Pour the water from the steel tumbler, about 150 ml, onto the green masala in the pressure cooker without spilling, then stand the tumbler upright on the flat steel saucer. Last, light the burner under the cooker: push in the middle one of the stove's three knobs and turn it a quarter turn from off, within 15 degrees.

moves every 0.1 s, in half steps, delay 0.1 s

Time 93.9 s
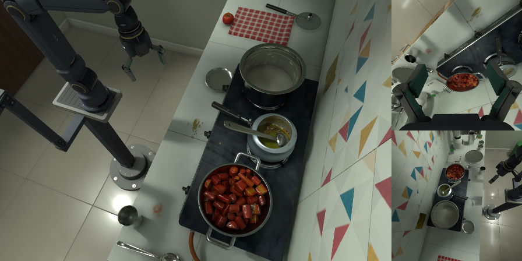C563 R455657385512598487585497553096e377613411

hold
R498504495501504498500
R494510489499512497500
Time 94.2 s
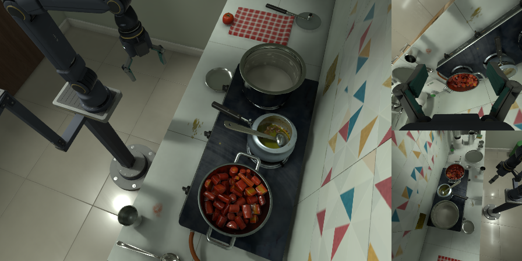C563 R455657385512598487585497553096e377613411

R489520475499528493500
R482532461500544489500
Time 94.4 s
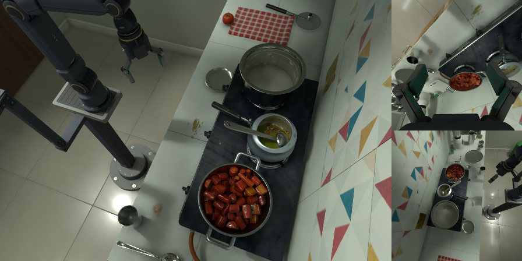C563 R454659384513598486588495547096e376613411

R476542450499556487500
R473548444500562485500
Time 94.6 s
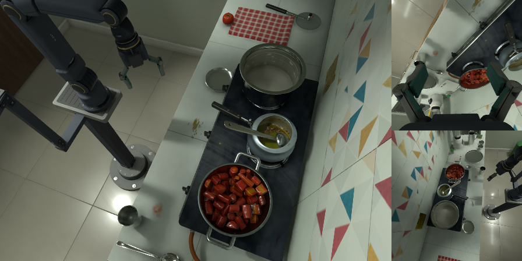C563 R452663378514598484595491529096e374613412

R472548441500564480500
R472548441501566478500
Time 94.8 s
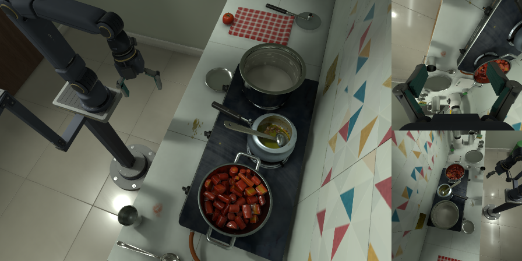C563 R449668372516597481599484505096e372613413

R470550440501566478500
R471550439501566478500
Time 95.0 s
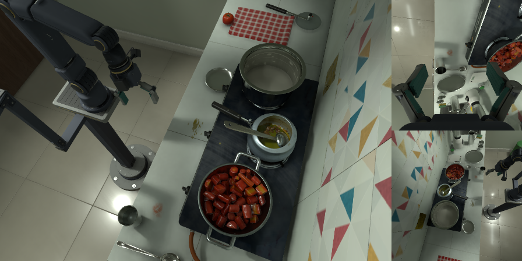C563 R446674365519595477595476480096e370614414

R472550439502564477500
R473550442503564475500
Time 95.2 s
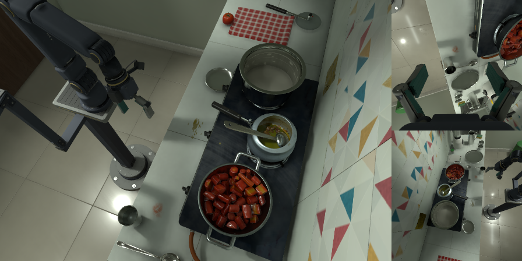C563 R443680358521594473585469457096e370614415

R472550441504564476500
R472550439505562474500
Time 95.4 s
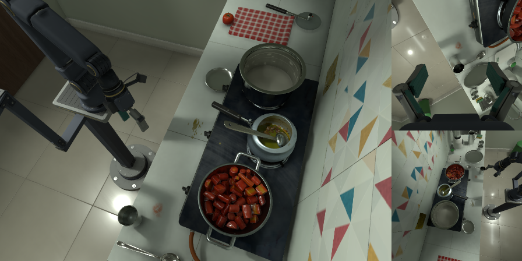C563 R440685352523592469568462437096e371614416

R474550440504562471500
R473550442502564470500
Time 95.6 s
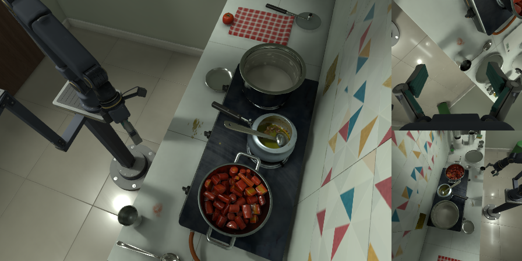C563 R437691345524591466547458422096e373613415

R473550442502562470500
R474552440502560470500
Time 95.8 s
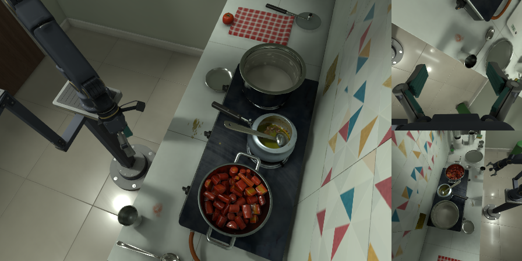C563 R434697339526588461521455413096e376613413

R474552440503560469500
R474552440503562469500
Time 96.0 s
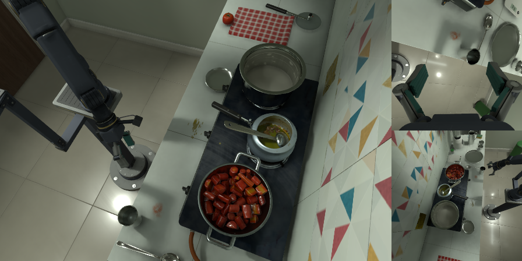C563 R432703332526586456495456410096e380612410

R479548444503556469500
R482544452502548470500
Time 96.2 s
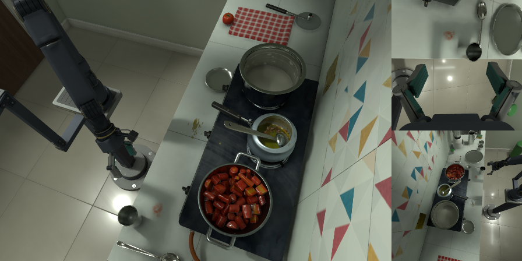C563 R429708326526584452470460414096e385612404

R479540453502546472500
R481540454501544474500
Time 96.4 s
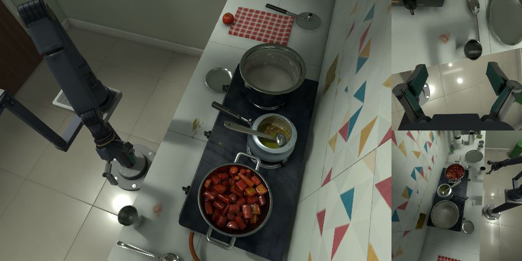C563 R427713320526581448450465421096e389613399

R482538457501540474500
R484540458500540471500
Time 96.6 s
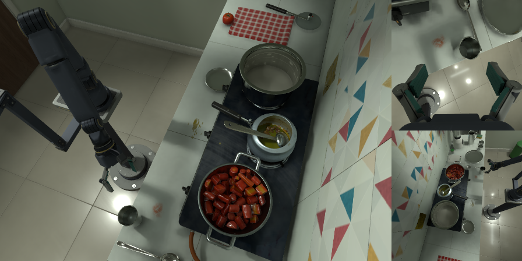C563 R425717315525579444434471430096e390614392

R483550451499546467500e507526422
R483558444499548462500e521536415
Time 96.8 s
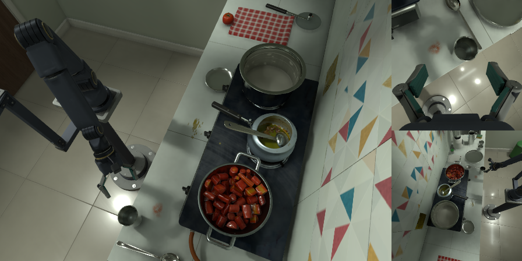C563 R423722310524576440421480442096e389616384

R488560449499540469500e522542416
R492556459499530478500e521542428
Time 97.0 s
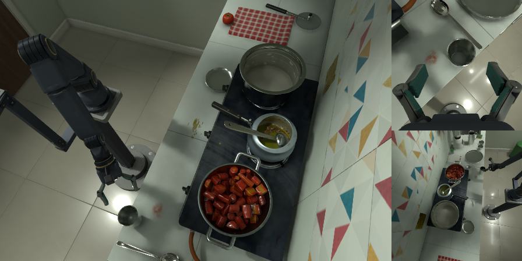C563 R421729304524573436410492458096e392620375

R499542473499516487500e521532453
R502526486e517520472
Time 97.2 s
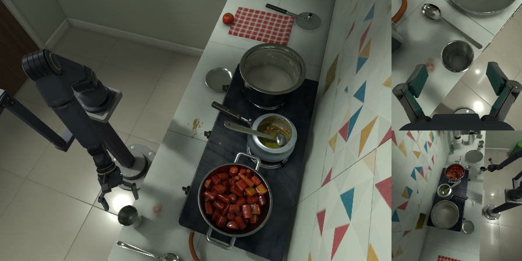C563 R421735300523571434406499467096e394625367

R501510494498500499500
R501502498
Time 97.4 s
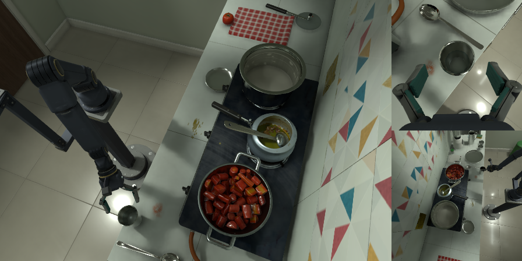C563 R421737299523571433405500467096e396627363

hold
hold
